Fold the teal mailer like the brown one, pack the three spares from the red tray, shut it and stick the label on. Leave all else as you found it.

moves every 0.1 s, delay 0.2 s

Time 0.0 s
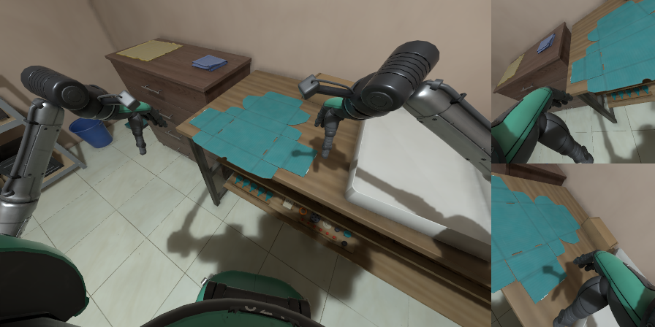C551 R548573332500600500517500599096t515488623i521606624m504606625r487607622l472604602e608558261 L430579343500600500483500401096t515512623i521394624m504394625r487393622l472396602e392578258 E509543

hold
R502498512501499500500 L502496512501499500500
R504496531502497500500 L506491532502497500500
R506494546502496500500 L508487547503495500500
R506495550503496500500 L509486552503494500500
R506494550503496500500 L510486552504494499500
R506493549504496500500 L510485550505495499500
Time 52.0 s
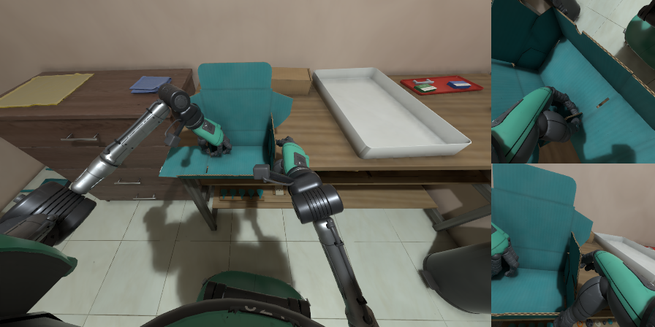C551 R518592330470582549537462585096t514487623i521606624m504606625r487607622l472604602e556605221 L465603350467592523406467500022t517453621i522437623m505396622r487392621l475414609e405574284 E509543

R500498514498501496500t501501500i501500500e503498521
R500499510499501498500i500499500e502498512
hold
Rt501503501i500501500
Ri500503499
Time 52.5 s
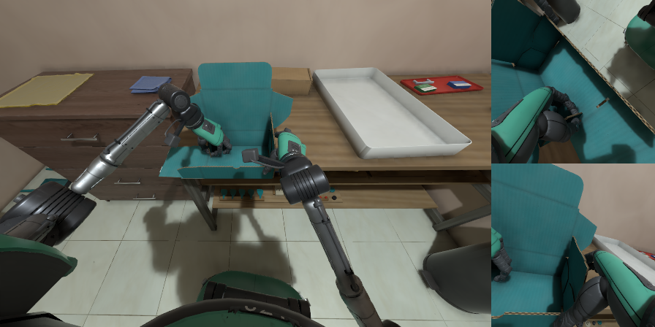C551 R518590335478585548537462585096t515486622i521604625m504606625r487607622l472604602e557604229 L465603350467592523406467500022t517453621i522437623m505396622r487392621l475414609e405574284 E509543

Rt501504501
Ri500502499
Rt501504501
Rt501504501
Rt501504501
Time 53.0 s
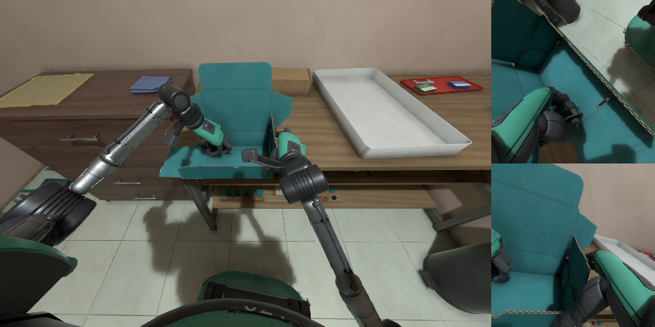C551 R518591335478585548537462585096t515487622i521606624m504606625r487607622l472604602e557604229 L465603350467592523406467500022t517453621i522437623m505396622r487392621l475414609e405574284 E509543

Ri501500500
hold
hold
Ri501499500
hold
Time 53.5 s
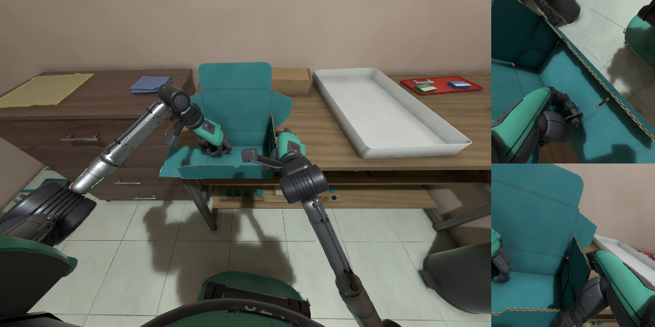C551 R518591335478585548537462585096t516489623i521606624m504606625r487607622l472604602e557604229 L465603350467592523406467500022t517453621i522437623m505396622r487392621l475414609e405574284 E509543

Ri501498500
Ri501497501
Ri501495502
Ri500494502
Ri500492502
Ri500491503
Rt500503500i500490503
hold
Ri500494501
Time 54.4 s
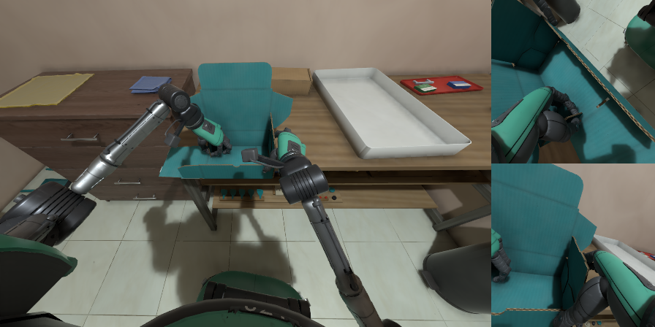C551 R518590336478585548537462585096t516489623i521601626m504606625r487607622l472604602e557604229 L465603350467592523406467500022t517453621i522437623m505396622r487392621l475414609e405574284 E509543

R499501502t500503501i500496500
Ri501498500
hold
hold
hold
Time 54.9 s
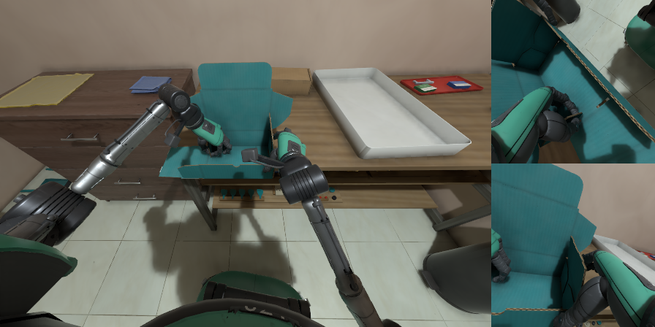C551 R518590335478585548537462585096t515490623i520598626m504606625r487607622l472604602e557604229 L465603350467592523406467500022t517453621i522437623m505396622r487392621l475414609e405574284 E509543

hold
Rt500502500
Ri501497501
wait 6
Ri502498500
hold
hold
Ri501496502
hold
Ri501496501
Ri501499500
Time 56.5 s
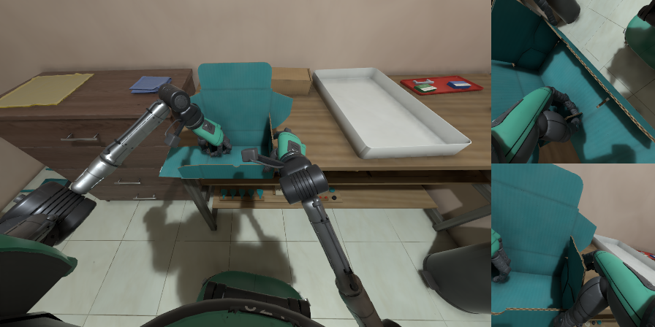C551 R518590335478585548537462585096t515490623i521598627m504606625r487607622l472604602e557604229 L465603350467592523406467500022t517453621i522437623m505396622r487392621l475414609e405574284 E509543

Ri501500500
Ri501501500
Ri501501500
hold
Ri501501499
Ri501502499
Ri501503499
hold
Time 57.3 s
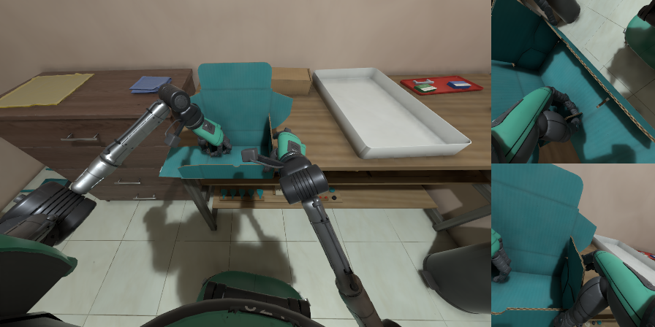C551 R518590335478585548537462585096t515490623i521599626m504606625r487607622l472604602e557604229 L465603350467592523406467500022t517453621i522437623m505396622r487392621l475414609e405574284 E509543

Ri501501500
Ri501499500
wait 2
R498500503499500495500i501497501e505499509
R496499505498500489500i501495502e510496522
R495499507497498486500t501502501e514493529
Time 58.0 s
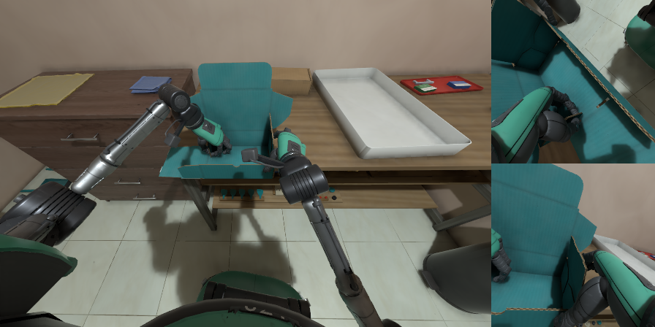C551 R518590336479586548536461585096t515490623i521601625m504606625r487607622l472604602e558604230 L465603350467592523406467500022t517453621i522437623m505396622r487392621l475414609e405574284 E509543

R494500507497497486500i501497501e516491530
R493501507497495488500t501503501i501499500e518490529
R493502507497493489500i502501499e519489527
R492503506497489490500i503503499e518489521
R490503505496485491500t500504501
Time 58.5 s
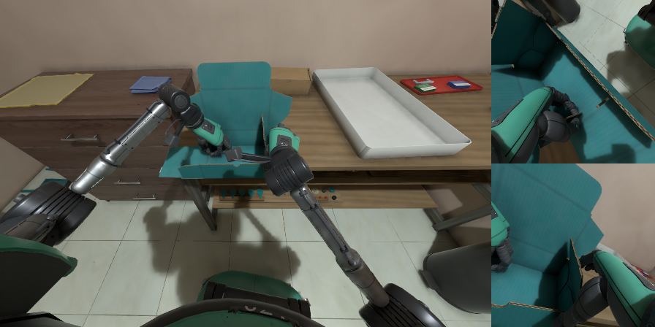C551 R516589337496590543522459588096t516489623i519597626m504606625r487607622l472604602e566599244 L465602350467592523406466500021t517453621i522437623m505397622r487392621l475414609e405574284 E509543

R489504505496483492500i504499501
R489506505496484494500
R492509505494488496500i504497501
R496511505492494498500i503498500
R498511505492497499500
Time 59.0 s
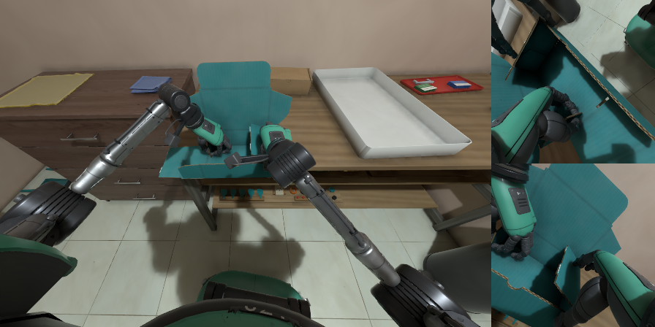C551 R512591339498593536496464593096t515489623i521599626m504606625r487607622l472604602e571596250 L465603350467592523406466499021t517453621i522437623m505397622r487392621l475414609e405574284 E509543

R498511505493498499500t500503500
R496510500496493499500
R494509493498487500500
R495508489499484500500i500498501 L496514500497500507500
R496506488500483500500t500499500i499497501m501497500
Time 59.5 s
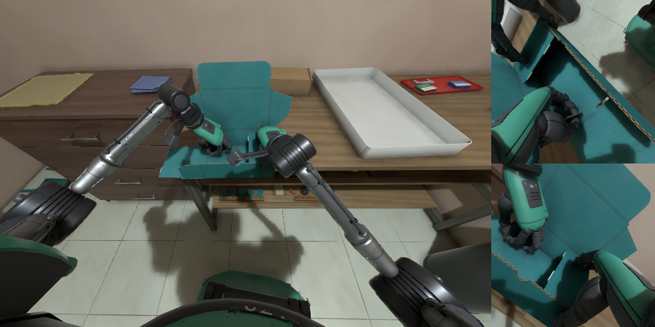C551 R511594337496596528485472595096t515492623i523599626m503609625r487607622l472604602e573595251 L465603350467592523406466500021t517453621i522437623m505397622r487392621l475414609e405574284 E509543

R500505491500482500500t500497501i498496501
R504504493499480500500t500496500i498495501 L496514500
R507504496499480500500i498495501m501498501
R507504499499481500500t500499500m500498501
R507504502499482500500m500500501
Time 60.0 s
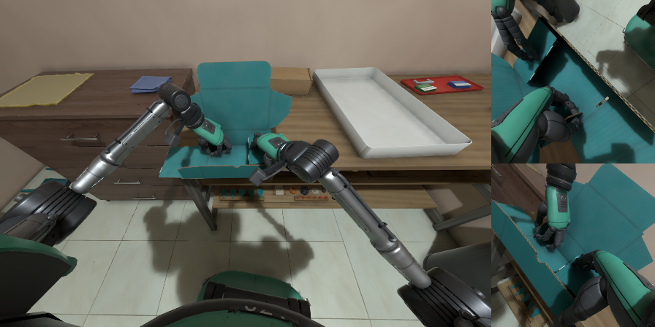C551 R511596332487596526455471585096t515489623i521598626m504606625r487607622l472604602e584592247 L465602350467592523406466500022t517453621i522437623m505396622r487392621l475414609e405574284 E509543

R507503504499483500500
R508502505499484500500
R508502506499485500500
R506502506499490500500i500497501
hold
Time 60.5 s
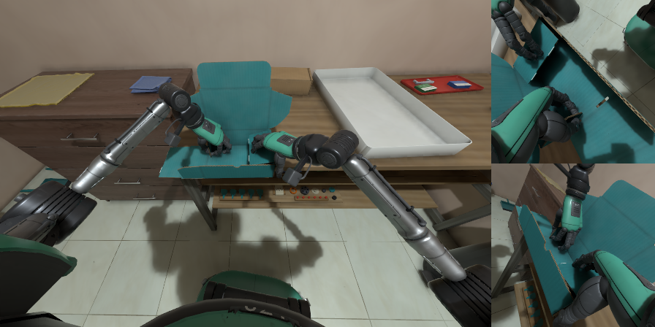C551 R514596333480596520432472567096t515488623i521597626m504606626r487607622l472604602e593586249 L465602350467592523406466500022t517453621i522437623m505396622r487392621l475414609e405574284 E509543

Ri499497500m500500499
R500502502i499498500
Rt500501501i499498501m500499500r500499500
R501502506500495500500t500506501i500495500m500494500r500493500l500496503
R503502510500489500500t500512501i500491499m500488500r500488500l500492504
R505502514500485500500t500514501m500488500r500489500l500492504
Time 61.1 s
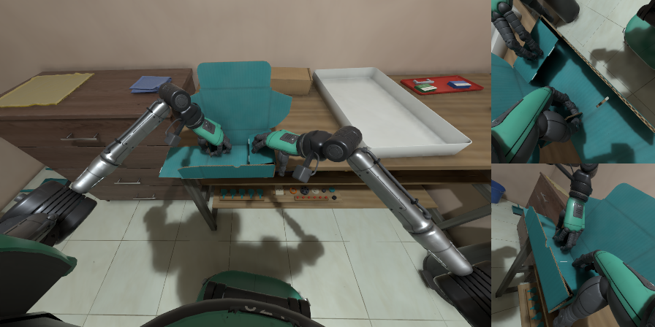C551 R515597334479596519429472564096t515488623i521598626m504606625r487607622l472604602e593585250 L465602350467591523406466500022t517453621i522437623m505396622r487392621l475414609e405574284 E509543

R505502515500484501500i500495499m500493500r500489500l500492504
R504502514500483501500i500506500m499503500r500504500l500491502
R504502514500483501500t500503498m499505500l500488501
R503501514500483501500t500508499l500488501
R503501513501481501500t500511500l499488500
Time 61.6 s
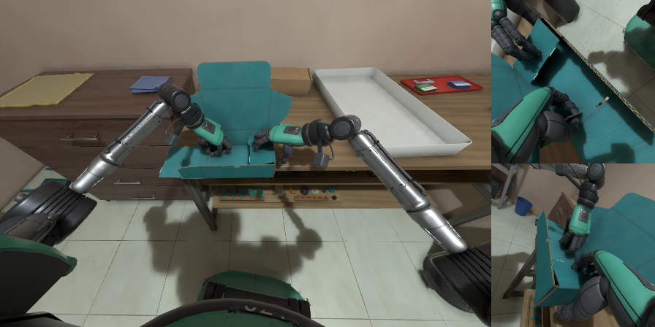C551 R517597339474595513414470542077t515504625i521594626m504598625r488596622l473588609e593581256 L465602350467591523406466500022t517453621i522437623m505396622r487392621l475414609e405574284 E509543

R503502513502480501500t500512500l499495500
R503503513502480501500t500511500l500496500
R502503512503484500500t500505500m500499500l500504500
R501503510503489500500i499495501m500497501l500518498
R500504507504494498500l500518498
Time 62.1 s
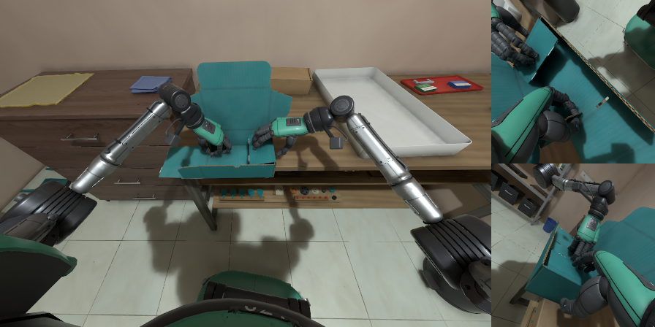C551 R518597345468594506406467507066t515519624i522599625m504601625r488601622l473576609e586576268 L465602350467591523406466500022t517453621i522437623m505397622r487392621l475414609e405574284 E509543

R499506505505499496500t500502499i499492501m500496500l500511499
R498507504506502493500
R497508503506502491500
R496508504505502490500t500502500i500495500m500498500
R495508504502501490500i500495500m500498500l500499500
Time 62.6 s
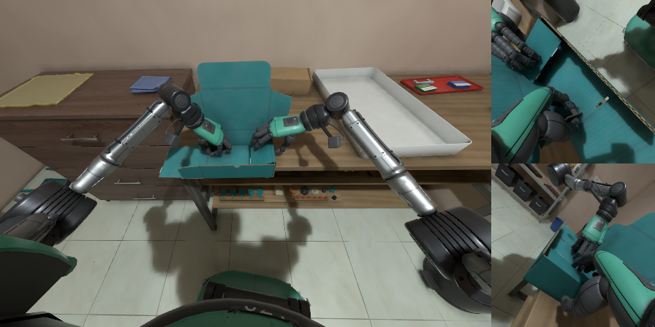C551 R518599347475596514403475500059t515521624i521594626m504596625r488601622l473592608e585575269 L465602350467591523406466500022t517453621i522437623m505396622r487392621l475414609e405574284 E509543

R494508505500500490500t500502500i500496500m500498500
R494508505499500490500t500502500i500496500m500497500
R495507504500500493500t500502500
R498504503t500502500i500496500m500498500l499503499
R499502502500500499500t500503500m500498500
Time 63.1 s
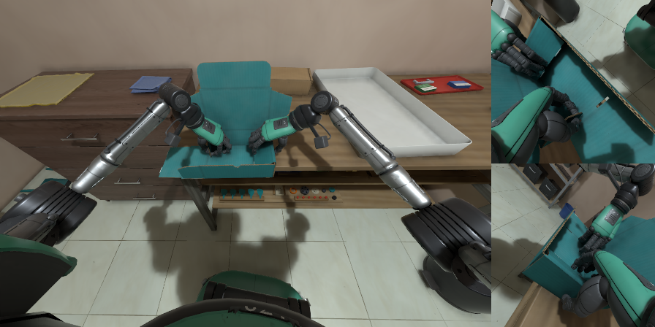C551 R516602348490598515400490501054t516523624i521590625m504593625r488601622l474587610e583573272 L465602350467591523406466500022t517453621i522437623m505396622r487392621l475414609e405574284 E509543

hold
Rt500503499i500497500m500498500
R501504503499500498500t500504499
R503507503498500495500t500505499i500496500m500498500r500499500
R504508503497500494500
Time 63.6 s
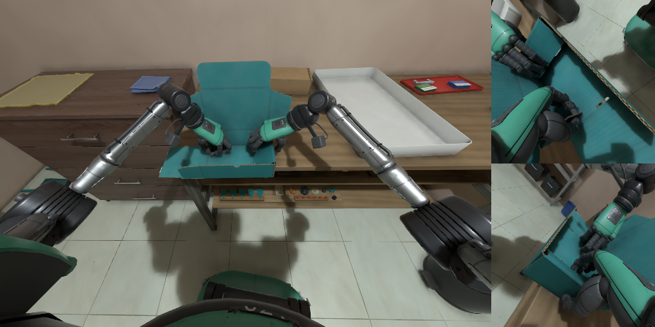C551 R516603348493599515400493501051t516524623i521588625m504590625r488601622l473588609e583573273 L465602350467591523406466500022t517453621i522437623m505397622r487392621l475414609e405574284 E509543

R503508503498500495500t500502500i499496500
R502507503499500497500t500501500m500499500
R501504502499500498500t500501500i500497500m500499500
R500502502i500497500m500498500
R500502502t500501500
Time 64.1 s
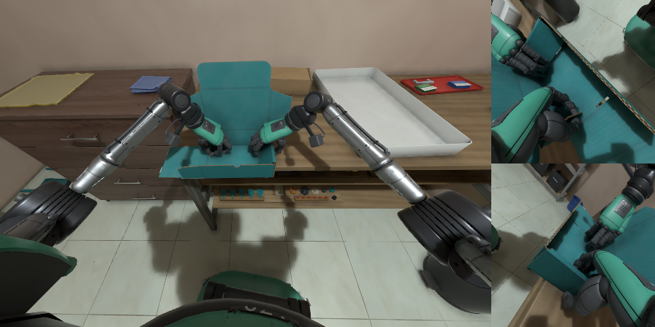C551 R518605348499599513400499501045t516527623i521586625m504589625r488600622l473588609e582571275 L465602350467591523406466500022t517453621i522437623m505396622r487392621l475414609e405574284 E509543

R500503502t500501500i500497500
Rt500502500m500499500
Ri500497501
R500502502m500499500
Rt500501500i500497500m500499500
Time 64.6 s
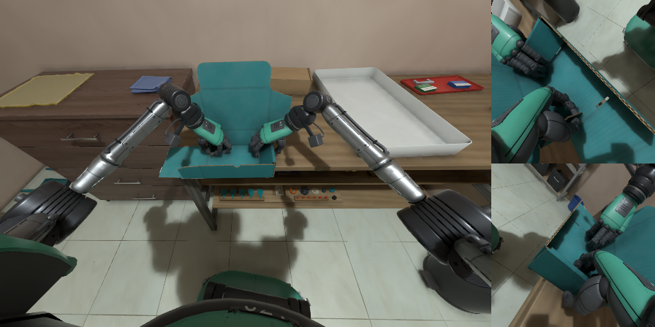C551 R518606348500599512400500501042t516529623i521584625m504587625r488600622l473589609e582571275 L465602350467591523406466500022t517453621i522437623m505396622r487392621l475414609e405574284 E509543

hold
R500502502m500499500
R500501502t500501500i500497500m500499500 L500501502500500500500
hold
Rt500502500m500499500 Lm499500501r500498500l499498500
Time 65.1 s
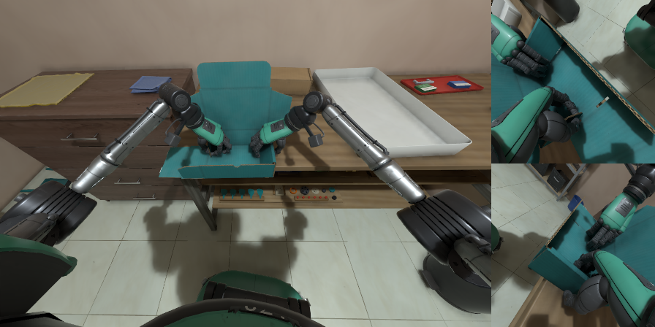C551 R518606348500599512400500501040t516530623i521583625m504586625r488600622l473589609e582571274 L465602350468592523405467500022t517453621i522437623m505396623r487392621l475414609e405574283 E509543

Rt500505499m500499500r500499500 Lm497501501
Rt500507499i500497500m500498500 Lt500492497m497502502r500498500
Rt500507498i500496500 Lm497500502r500498500l499495499
R499501499t501508498i500494500m500498500r500499500l499501500 L498507500498499505500
R499502498t501509498i500493500m500497500r500498500 L496515498497499509500m499497501l499495498
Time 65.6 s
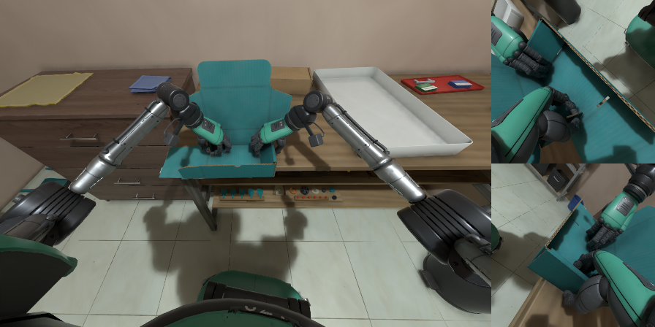C551 R518606348500599512400500501037t515531623i521582625m504584625r488599622l473589609e582571274 L465602350468592523405467500022t517453621i522437623m503396624r487390621l473411609e405573283 E509543

Rt502510497m500497499 L495518498497499509500m500495501l500496499
R499502499t503511497i500494499m500497499r500498500 Lt500492497m502496501
Rt504513496i500493499m500497499r500498500 Lm505496502
Rt504513496i500493499r500498500 Lm507497502
Rt504514496i500493499m500498500r500497500 L494517499
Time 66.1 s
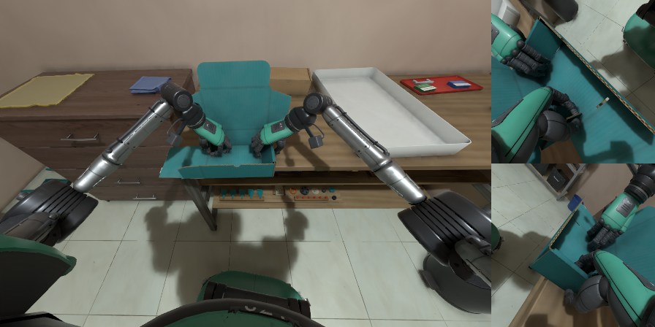C551 R518606348500599512400500501030t514534623i521577625m504580624r488597622l472590609e582572274 L465602350466591523406465500022t517454622i522437623m502397622r487389621l473405607e406573284 E509543

R497501501500500501500t504515495i500493499m500498500
R497501501500500503500t505516495m500498500r500497500 L494517499496499508500
R497500501499500504500t505517494i500491499m500497500r500497500
R497500501499500504500t505518494r500497500
R497500500500499505500t505519493i499490498m500497500r500497500l500499500
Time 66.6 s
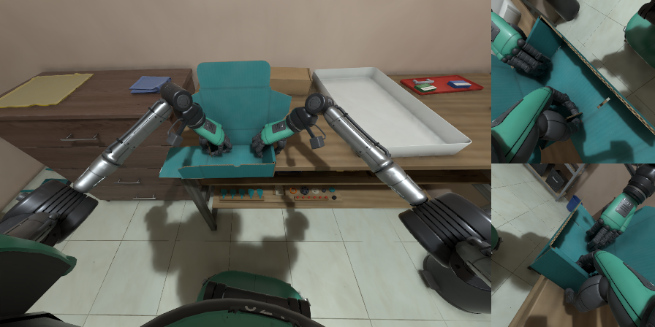C551 R518606348498599513400498501026t514535623i521576625m504577624r488593622l472590609e582572274 L465602351465591523407464499022t517454622i522437623m503397622r487389621l473405607e405573285 E509543

R497499500500499506500t505521492i499489498r500496500
R497499501500500506500t505522491m500497499
R497499501499500504500t505522491i500488498m500497499r500496500l500498500
Rt505523490m500496499r500496500
R495499501500500501500t505524489i499487497r500496500
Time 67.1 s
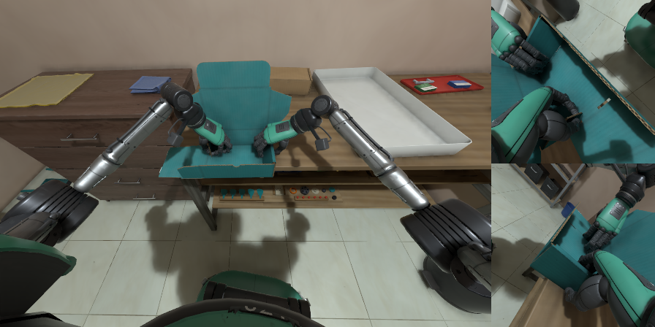C551 R518606348489599512401489501023t515537623i521574625m504575624r488588622l472588609e583574272 L465602351465591523407464499021t517454622i522437623m504398622r487389621l473405607e406573285 E509543

R496499502500500501500t505525489r500496500l500498500
Rt505526488i499486497m500496499r500496500
Rt505527488i500485497r500495500
Rt505527487m500495499r500495500l500498500
Rr500495500
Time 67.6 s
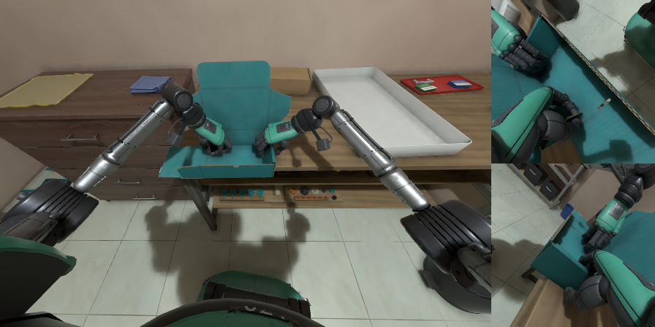C551 R518606348489599512401488501022t515537623i521574625m504574624r488581622l473585609e583574272 L465602351465591523407464499021t517454622i522437623m504398622r487389621l473405607e406573285 E509543

R495499501500500501500r500496499
R496498501500500504500m500496499r500496499l500498500
R496497502500500506500r500496499
R497497503500500507500t505527488i499484496m500495499
R497496502500500507500m500495499r500497500l500498500
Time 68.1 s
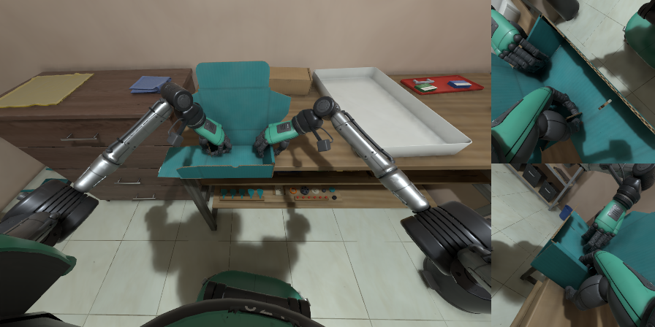C551 R518606347485598512401485501019t516539622i521572625m504573624r488575621l473582609e583575271 L465602350465591523407464499021t517454622i522437623m504399623r487389621l473405607e406573285 E509543

R497496502500500505500i499485496m500495499r500497500
Rt504526487i499485496m500495499
Rt504526487m500495499r500498500l500498500
Ri499486496r500498500
Rt504527487r500498500
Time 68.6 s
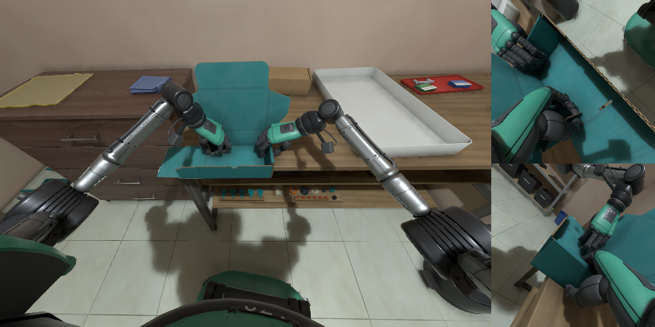C551 R518606347479597512402479501013t517541622i521569625m504570624r488571621l473580609e583576270 L465602350464591523407464499020t517454622i522437623m505401623r487389621l473405607e406573285 E509543

Rm500496499r500498500l500498500
R496495502500500503500r500498500
R496495502500500505500i499487496m500496499r500498500
R497495502500500507500t503525487i499487496m500496499r500497500l499498500
R498494503501500508500
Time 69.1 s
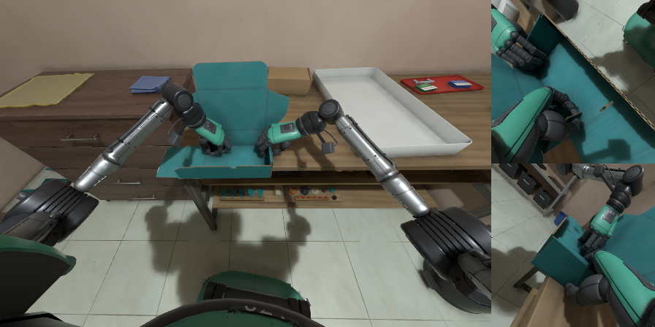C551 R518606347477597512403477501009t517544622i521567624m504568624r488569621l473578609e583576269 L465602350464591522407464499019t517454622i522437623m505403623r487389621l473405607e406573285 E509543

R497494503501500506500t503526487r500497500
R497494503500500504500i500488497l500498500
Rt503527486i500489497r500497499l501498500
Rr500497499
hold
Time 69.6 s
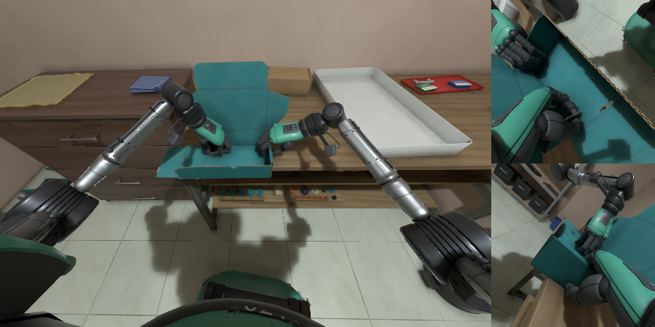C551 R518606347471595512404471501008t517543623i520564624m504566624r488567621l472575609e583578268 L465602350464591522407463499019t517454622i522437623m505403623r487389621l473405607e406573285 E509543

R497494502502501499500t502520491i500494499m500501500r500499500
R496496501505501493500t501515494i500497500m500502501
R495497501507501489500t500510496i500499500m500503501l499499500
R494498500508501487500t499507497i500500499r500499500 L494516498
R494499500509501488500t499505498i500501500m500502500
R495500500510501489500t499504498l500499500
